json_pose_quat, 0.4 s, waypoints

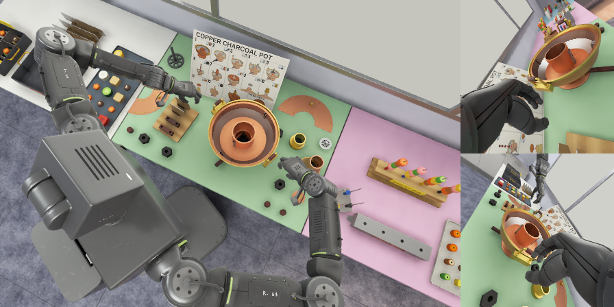R 497 -149 263, 1 9 -100, 12 99 9, 25, tips 13 21 105, 20 58 106, 5 58 105, -8 34 55, -18 33 49. L 405 308 207, 4 -2 -100, -83 55 -5, 25, tips 13 -21 104, 20 -58 105, 6 -58 105, -8 -33 56, -18 -33 50. Base. Camera 221 -183 1228, 16 21 -96, 78 -62 0
{"right": {"position": [0.497, -0.149, 0.263], "rotation": [0.003, 0.059, 0.997, 0.046], "gripper": 0.025, "thumb": [0.013, 0.021, 0.105], "index": [0.020, 0.058, 0.106], "middle": [0.005, 0.058, 0.105], "ring": [-0.008, 0.034, 0.055], "little": [-0.018, 0.033, 0.049]}, "left": {"position": [0.405, 0.308, 0.207], "rotation": [0.014, -0.474, 0.880, -0.021], "gripper": 0.025, "thumb": [0.013, -0.021, 0.104], "index": [0.020, -0.058, 0.105], "middle": [0.006, -0.058, 0.105], "ring": [-0.008, -0.033, 0.056], "little": [-0.018, -0.033, 0.050]}, "base": [0.000, 0.000, 0.000]}

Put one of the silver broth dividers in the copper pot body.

{"right": {"position": [0.497, -0.150, 0.263], "rotation": [0.003, 0.060, 0.997, 0.044], "little": [-0.017, 0.033, 0.050]}, "left": {"position": [0.394, 0.361, 0.170], "rotation": [0.035, -0.698, 0.715, -0.020], "index": [0.020, -0.059, 0.105], "little": [-0.017, -0.033, 0.049]}}
